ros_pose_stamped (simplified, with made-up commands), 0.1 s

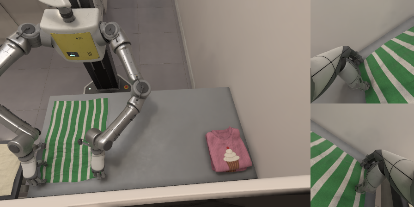R 807 -182 817, 3 5 -100, 100 0 3, 65, tips 12 11 134, 25 91 135, 7 92 135, -11 92 132. L 798 118 819, 3 -5 -100, -100 -2 -3, 70, tips 12 -8 134, 25 -94 135, 6 -94 135, -11 -95 132. Base. Camera 925 396 1844, -44 6 -89, 7 100 3
right_pose: {position: {x: 0.8070, y: -0.1825, z: 0.8168}, orientation: {x: -0.708, y: -0.706, z: -0.028, w: 0.010}}
right_gripper: {position: 0.0646}
right_thumb: {thumb_x: 0.0120, thumb_y: 0.0106, thumb_z: 0.1338}
right_index: {index_x: 0.0253, index_y: 0.0909, index_z: 0.1354}
right_middle: {middle_x: 0.0068, middle_y: 0.0918, middle_z: 0.1354}
right_ring: {ring_x: -0.0114, ring_y: 0.0925, ring_z: 0.1317}
left_pose: {position: {x: 0.7981, y: 0.1181, z: 0.8188}, orientation: {x: 0.715, y: -0.699, z: 0.028, w: 0.006}}
left_gripper: {position: 0.0701}
left_thumb: {thumb_x: 0.0115, thumb_y: -0.0077, thumb_z: 0.1341}
left_index: {index_x: 0.0246, index_y: -0.0940, index_z: 0.1355}
left_middle: {middle_x: 0.0062, middle_y: -0.0941, middle_z: 0.1352}
left_ring: {ring_x: -0.0115, ring_y: -0.0948, ring_z: 0.1315}
base: {forward: 0.0000, left: 0.0000, turn_left: 0.000}

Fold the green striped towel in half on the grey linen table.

right_pose: {position: {x: 0.8063, y: -0.1822, z: 0.8131}, orientation: {x: -0.708, y: -0.706, z: -0.028, w: 0.009}}
right_gripper: {position: 0.0650}
right_thumb: {thumb_x: 0.0122, thumb_y: 0.0105, thumb_z: 0.1338}
right_index: {index_x: 0.0252, index_y: 0.0908, index_z: 0.1354}
right_middle: {middle_x: 0.0067, middle_y: 0.0920, middle_z: 0.1355}
right_ring: {ring_x: -0.0114, ring_y: 0.0919, ring_z: 0.1317}
left_pose: {position: {x: 0.7970, y: 0.1184, z: 0.8170}, orientation: {x: 0.715, y: -0.699, z: 0.028, w: 0.006}}
left_gripper: {position: 0.0706}
left_thumb: {thumb_x: 0.0118, thumb_y: -0.0074, thumb_z: 0.1341}
left_index: {index_x: 0.0244, index_y: -0.0944, index_z: 0.1354}
left_middle: {middle_x: 0.0062, middle_y: -0.0938, middle_z: 0.1352}
left_ring: {ring_x: -0.0114, ring_y: -0.0951, ring_z: 0.1315}
base: {forward: 0.0000, left: 0.0001, turn_left: 0.000}
